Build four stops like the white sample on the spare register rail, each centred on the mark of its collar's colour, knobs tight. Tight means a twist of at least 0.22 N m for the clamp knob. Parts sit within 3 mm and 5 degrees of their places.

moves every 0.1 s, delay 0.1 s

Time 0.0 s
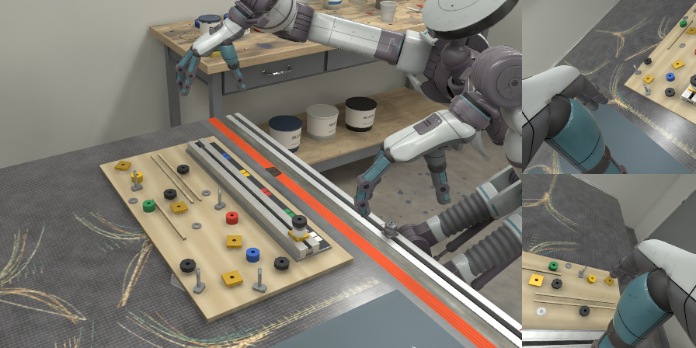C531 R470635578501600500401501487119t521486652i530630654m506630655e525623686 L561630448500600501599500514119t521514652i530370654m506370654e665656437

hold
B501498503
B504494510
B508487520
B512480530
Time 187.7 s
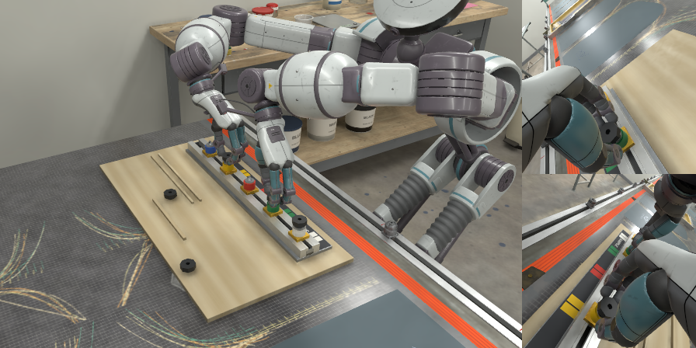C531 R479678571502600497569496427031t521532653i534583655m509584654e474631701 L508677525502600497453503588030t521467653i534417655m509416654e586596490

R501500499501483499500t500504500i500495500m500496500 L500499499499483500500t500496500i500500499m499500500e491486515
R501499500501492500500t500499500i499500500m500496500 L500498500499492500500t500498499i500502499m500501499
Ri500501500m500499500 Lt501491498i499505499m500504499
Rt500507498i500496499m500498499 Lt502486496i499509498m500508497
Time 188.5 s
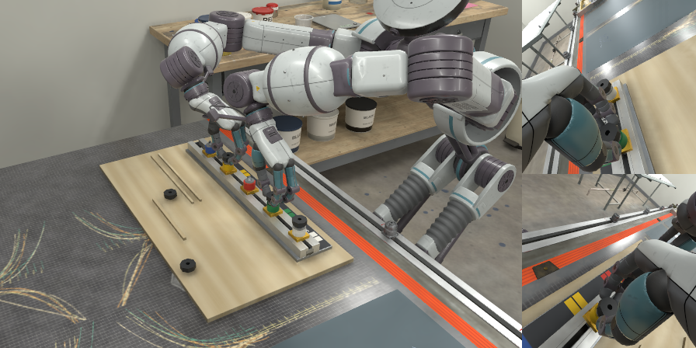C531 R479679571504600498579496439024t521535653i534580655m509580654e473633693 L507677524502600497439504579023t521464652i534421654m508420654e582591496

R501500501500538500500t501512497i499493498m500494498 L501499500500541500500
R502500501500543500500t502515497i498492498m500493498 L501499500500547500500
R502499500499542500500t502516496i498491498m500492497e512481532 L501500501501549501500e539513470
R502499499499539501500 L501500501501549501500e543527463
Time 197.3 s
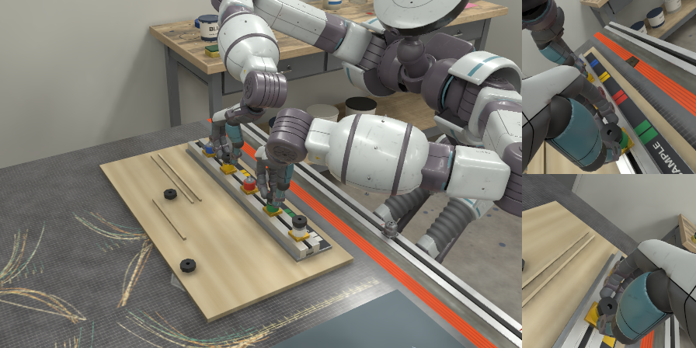C531 R479679571498600503445497583023t521537653i534581654m509580654e482595655 L507677524498600503531504405023t521464653i534420654m509422654e622631465

R500499499501498500500t500499500i500501500m500501500e505491497 L501500501500497499500t500501500i500499500m500499500
R500500500501480500500e502493508 L502500500500480499500
R501500500500469500500t500499500 L502500500500469499500i500499500m500499500
R501500501500459500500t500499500i500501500m500501500e498495530 L501500500500462500500t500501500i500499500m500499500
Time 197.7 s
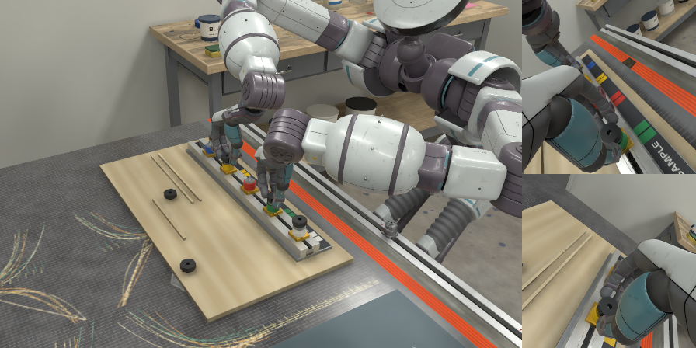C531 R479679571498600504438496578026t521535653i534582655m509581655e486589652 L508677524499600503539503408027t520466653i534418654m509420654e620631466

R501500501499453500500t500497500i500503500m500503500 L501500501500459501500t501503500i500497500m500498500
R501500501499452500500t500494500i500506500m500506500e486520551 L501499502500460501500t501505500i500495500m500494500e530482500
R500500502499453500500i500504500e480539558 L501499502500463501500t501504500m500493500
R499501502499453499500t500497500i500501500m500502500e480551562 L500499501500465501500t501502500i499498500m500495500
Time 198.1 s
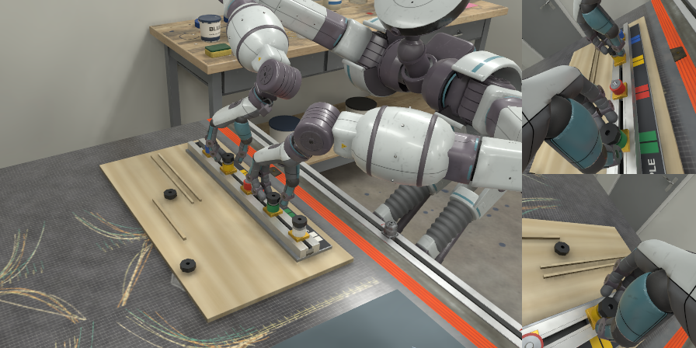C531 R480678571497600503403496523035t521530653i534587655m509586655e483591668 L508677524498600501582502443035t521470653i534414654m509415654e633626464

R499501502499453499500 L500500501500466501500m500499500
R499501502498453500500 L500500502500466501500m500501500e502499500
R500499501498454500500 L501499502500464501500e493514498
R500500501498455499500 L500500501499462501500e485516498
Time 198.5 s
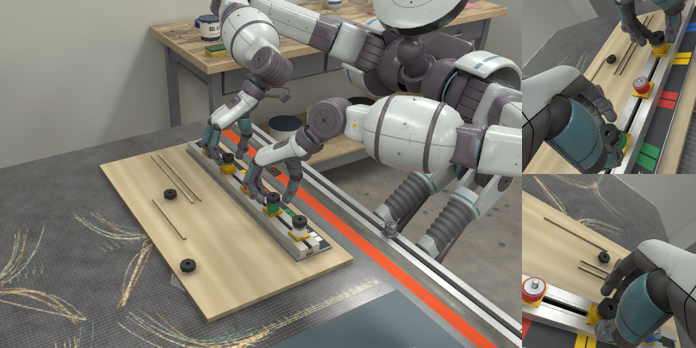C531 R479679571496600501410497456037t521529653i534587655m509587655e478607692 L508677524498600500599502489038t521471653i533413654m509413654e637621465

R498500501498457498500 L499500500499460501500
R497501502498460498500 L498500502499457500500
R497499501498463498500e504515525 L498498503499455500500e458482510
R499500501499465498500 L499499502498454500500
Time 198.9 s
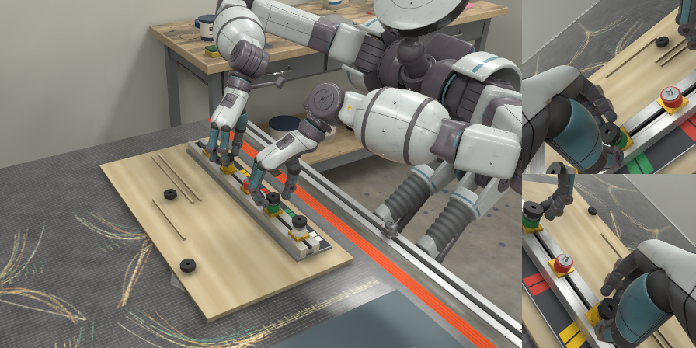C531 R479679571497600499452498412037t521529653i534587655m509587655e480616709 L508677524497600499588503546038t522471653i533413654m509413654e628623465

R499500500499466498500 L499499501498453500500e445482518
R498501500499467498500 L498501501498452500500
R498501500499467498500 L497500501498452499500e444483524
R498501500500465498500 L498500502499453499500e451466530
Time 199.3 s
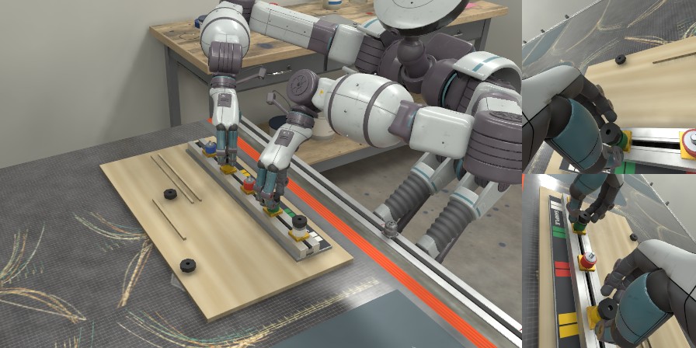C531 R479679571499600497499497400037t521529653i534587655m509587655e480621713 L508677524498600498540503592038t522471653i533413654m509413654e608617471

R499500500500463498500 L498499502499453499500e457449537
R500500499500462498500t500501500i500499500m500499500 L499498501498454499500m500501500e462451539
R499499499500461499500t500505500i500496500m500495500 L498498500498455499500t500496500i500504500m500505500e467463535
R500501499501460499500i500495500 L498499499499458499500e473477528
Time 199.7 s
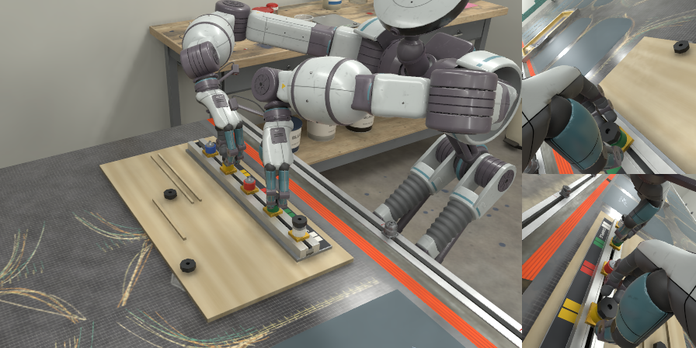C531 R479679571501600497551497414036t521529653i534586655m509586655e476628707 L508677525500600497475503597037t522471653i533413654m509414654e590601484

R500500498501467498500t500505500i500495500m500495500 L498499498500466499500t500496500i500504500m500505500e481482522
R501500498502477498500t500504500i500495500m500495500 L499500499500476499500t500497500i500504500m500505500e488481519
R501499500501488499500t500499500i500499500m500495500 L500499500499487500500t500497500i500504500m500502500
R501499500501495499500t500502499i499499499m500499499 L500498501499495500500t500501500i500504500m500499500
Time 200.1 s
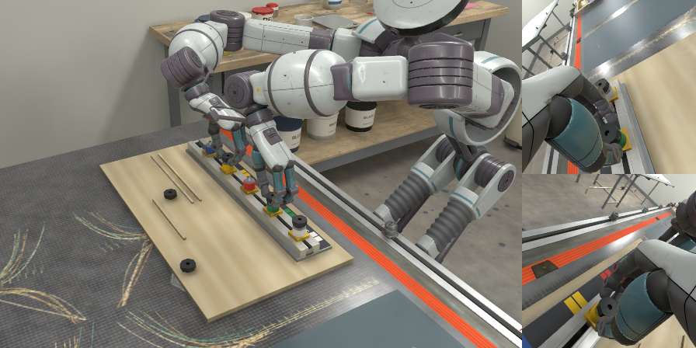C531 R479679571503600498582496442026t522534653i534581655m509580655e473633694 L507677524502600497436504577028t522467653i533419654m509419655e582593494

Rt500509498i499496499m500497498 Li500505500m500500499
R500500499501500500500t501514497i499494499m500496498 Lt500495499i500502499m500505498
Rt500512497 Lt501488498i499504498m499508498
Rt500512497i499493498m500494498 Lt501487497i499505498
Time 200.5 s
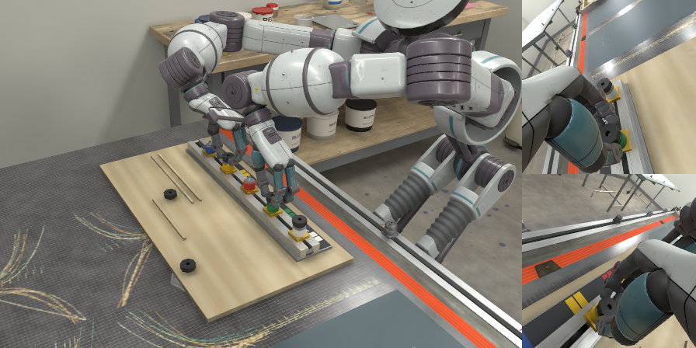C531 R479679571503600499583496444024t522535653i534580655m509580654e472633692 L507677524502600497435504576026t522466653i534421654m509420654e581592495

Rt500512497
R500499500500502500500 L500500500500502500500m500507498
R500499500500512500500t500513497 L500500500500511500500m500508497
R500500501500523500500 L500500500500523500500t500489497i499506498e512494495
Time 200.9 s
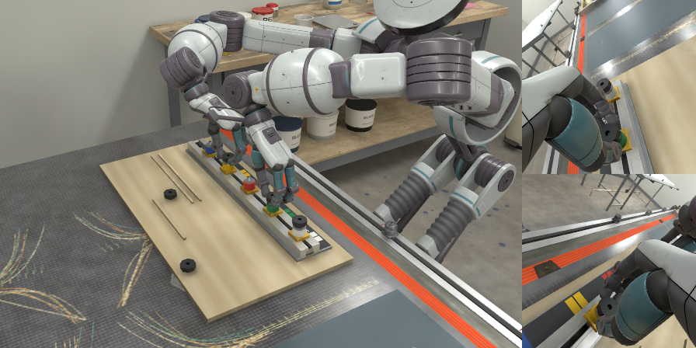C531 R479679571503600499579497438024t521535653i534580654m509579654e473633694 L507677524502600497440504580025t522465653i533421654m509420655e582592495

R501500502500535500500t501514496i499493498m500493497e509489535 L501500501500536500500t500487497
R501499501500542500500t502517496i499492498m500492497 L501500500500545501500t500484496i499508498m500509497
R501499500499543500500 L501500500500549501500
R501500499499540501500e512480528 L501500500501549501500e542519467
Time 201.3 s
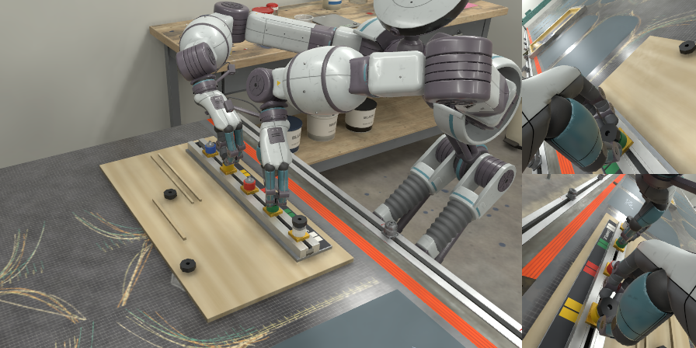C531 R479679571502600499542498409023t520536653i534579654m509579654e475629704 L507677524501600496486504599024t522465653i533421654m509420654e589590491

R501500500499537501500 L501500500501549501500e546538459
R502499499499534501500 L501500499501548501500e549551457
R501500499499534501500 L501500499501547501500
R501500500499534501500e500502502 L501500499501547501500
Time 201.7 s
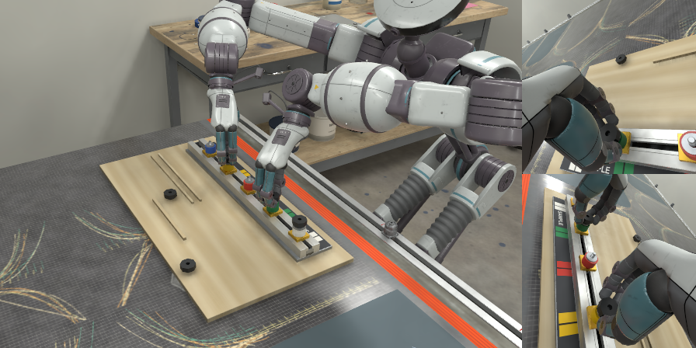C531 R479679571500600498491498400023t520535653i534579654m509579654e480620712 L507677524499600496553504585024t522465653i533421654m509420655e606603477

R501500500499534501500e495515496 L501500499501546502500
R500500500499537501500e493513486 L500500499502545502500
R501500499500541501500 L501500499502544501500
R502500498500544501500t504517495 L501500499502542501500
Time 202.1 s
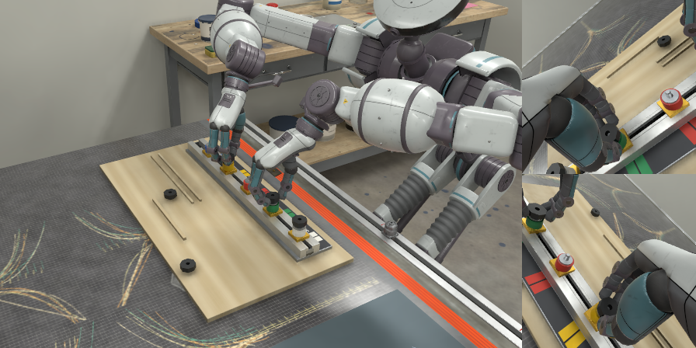C531 R479679571499600498443498418023t520536653i534579654m509579654e479623710 L507677524498600497594503534024t522465653i533421654m509420655e626613468

R501499498500547501500e492483455 L500500499502539501500e524515493
R501500499501548501500 L500500499502536501500
R501500499501548501500e494482441 L500500499502534501500
R501500498502548501500 L500500499502534500500
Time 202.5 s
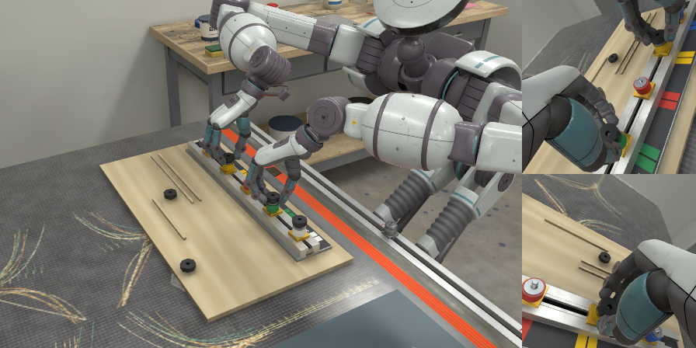C531 R479679571498600499404498472023t521536653i534579654m509579654e475618694 L508677524497600499598503479024t522465653i533421654m509420655e636619465

R501500498502548501500e502475439 L500499499502534500500
R501500498502547500500e509464442 L499500499502534500500
R502500498502546500500e515458445 L500499500501536499500
R501500498502546500500e518459450 L500499500501540499500
